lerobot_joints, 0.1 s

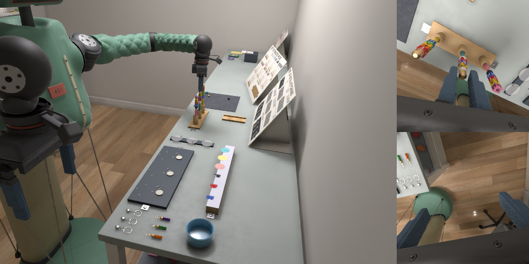R joints 19 109 -6 124 112 -91 30, 508 -538 1191, 0 0 -100, 0 -100 0, 110. L joints 56 80 -49 128 -89 99 60, 561 447 1035, 0 0 -100, 25 -97 0, 18. Torso joints 657. Base. Camera 834 -859 1526, -18 86 -48, 97 23 4
{"right_j1.pos": 18.6, "right_j2.pos": 108.7, "right_j3.pos": -5.9, "right_j4.pos": 123.6, "right_j5.pos": 112.1, "right_j6.pos": -90.9, "right_j7.pos": 29.8, "right_grip.pos": 100, "left_j1.pos": 56.3, "left_j2.pos": 80.2, "left_j3.pos": -48.5, "left_j4.pos": 127.5, "left_j5.pos": -89.5, "left_j6.pos": 99.5, "left_j7.pos": 60.0, "left_grip.pos": 17, "t1.pos": 656.7, "forward.pos": 0.0, "left.pos": 0.0, "turn_left.pos": 0.0}

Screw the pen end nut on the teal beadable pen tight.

{"right_j1.pos": 18.6, "right_j2.pos": 108.7, "right_j3.pos": -6.0, "right_j4.pos": 123.6, "right_j5.pos": 112.1, "right_j6.pos": -90.9, "right_j7.pos": 29.8, "right_grip.pos": 100, "left_j1.pos": 56.3, "left_j2.pos": 80.2, "left_j3.pos": -48.5, "left_j4.pos": 127.5, "left_j5.pos": -89.5, "left_j6.pos": 99.5, "left_j7.pos": 59.6, "left_grip.pos": 11, "t1.pos": 656.7, "forward.pos": 0.0, "left.pos": 0.0, "turn_left.pos": 0.0}
